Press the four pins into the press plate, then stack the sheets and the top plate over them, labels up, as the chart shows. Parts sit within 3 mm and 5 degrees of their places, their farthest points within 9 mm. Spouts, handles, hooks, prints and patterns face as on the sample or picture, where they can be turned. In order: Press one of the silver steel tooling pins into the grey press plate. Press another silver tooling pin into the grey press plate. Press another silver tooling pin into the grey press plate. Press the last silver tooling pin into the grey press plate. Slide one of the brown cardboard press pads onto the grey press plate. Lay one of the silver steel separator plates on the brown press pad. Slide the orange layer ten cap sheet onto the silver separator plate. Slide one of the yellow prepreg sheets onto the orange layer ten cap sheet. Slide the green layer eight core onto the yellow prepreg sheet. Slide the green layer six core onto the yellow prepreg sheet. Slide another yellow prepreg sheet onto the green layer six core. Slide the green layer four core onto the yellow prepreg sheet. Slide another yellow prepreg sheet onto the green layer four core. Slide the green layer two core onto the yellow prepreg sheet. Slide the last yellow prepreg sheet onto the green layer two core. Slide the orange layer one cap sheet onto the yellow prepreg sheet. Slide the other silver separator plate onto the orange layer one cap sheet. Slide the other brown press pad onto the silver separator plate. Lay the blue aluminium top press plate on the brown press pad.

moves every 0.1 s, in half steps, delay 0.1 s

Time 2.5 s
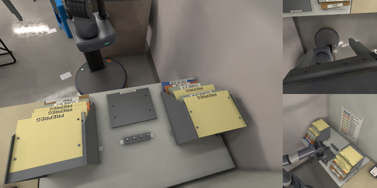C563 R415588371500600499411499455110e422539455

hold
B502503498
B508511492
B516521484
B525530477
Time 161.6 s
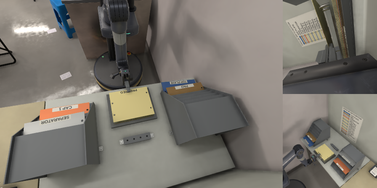C563 R497685345523499403500600499000e483602409

R498510501510500502500
R498510501510500502500
R499506503
hold
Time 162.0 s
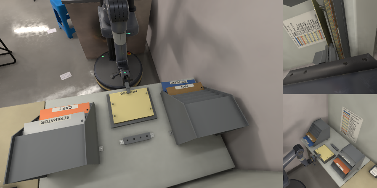C563 R497688345524506403498600506000e483601409

hold
R498498501
R498498501500500500510
R498498501500500500507
hold
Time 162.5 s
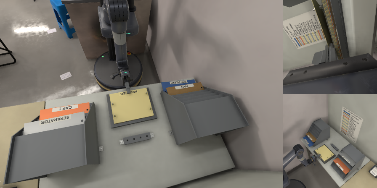C563 R497689345523507403498600506002e483601409

hold
R498498505
R496498520
R490496534500500500508
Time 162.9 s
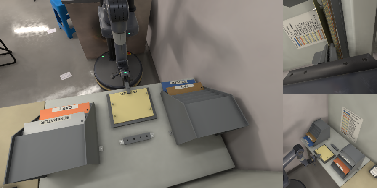C563 R497689346523507403498600506004e483601409

R480494545
R468490544
R442480513497500499500
R419474480
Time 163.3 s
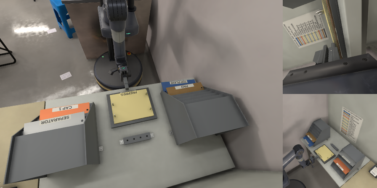C563 R493688354523507403498600507012e480600409

R408474462497502499500
R411472459497502499500
R410472457497500499500
R408472458496500500500
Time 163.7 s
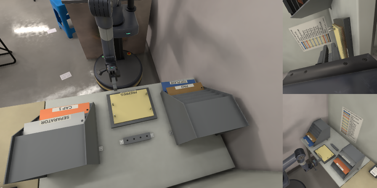C563 R475682347523505403499600505012e462595409

R409474460497502499500
R409474460497502499500
R411472459
R410472457497502499500
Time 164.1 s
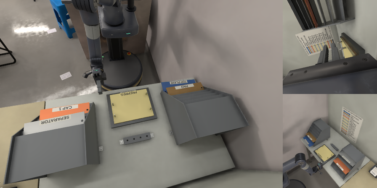C563 R455677338522502403499600502012e446593412

R408472458497502499500
R408474458
R410478457497500499500
R416484456
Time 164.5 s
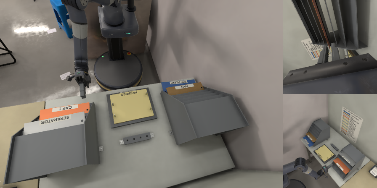C563 R434671328522501402499600501012e434593416

R427490460
R446494471500502500500
R472498485
hold
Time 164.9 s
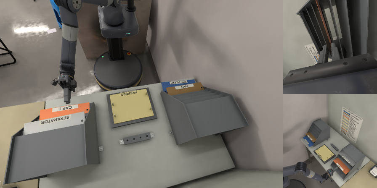C563 R418669320522500402500600500012e426598417

R501498502
hold
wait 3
R504498503
hold
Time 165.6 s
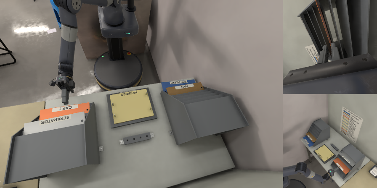C563 R417669319521500402500600500012e426598417

R501498502
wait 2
R505498487
R507498470
R509498464
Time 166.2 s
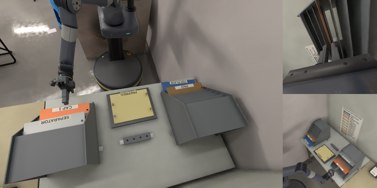C563 R418669318521500402500600500012e427599417

R509498469
R506498481
hold
R499498503
